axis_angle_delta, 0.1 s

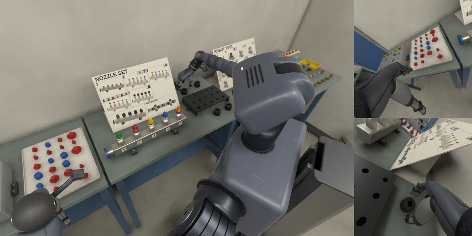R 578 -513 41, 0 0 -100, 57 82 0, 56, tips 15 11 124, 23 82 126, 6 82 125, -10 40 66, -21 39 59. L 471 389 168, 0 0 -100, -100 0 0, 96, tips 15 12 123, 21 -106 124, 4 -106 125, -13 -107 122, -28 -104 102. Base. Camera 56 359 761, 39 -60 -70, -83 -56 1

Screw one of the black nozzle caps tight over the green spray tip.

right position: 0.0 0.0 -1.1; rotation: -0.28 -0.73 0.62 0.1; gripper: 5.6; thumb: 0.0 0.0 0.0; index: 0.0 0.0 0.0; middle: 0.0 0.0 0.0; ring: 0.0 0.0 0.0; little: 0.1 0.0 -0.1
left position: 0.0 0.0 0.0
base: 0.0 0.0 0.0
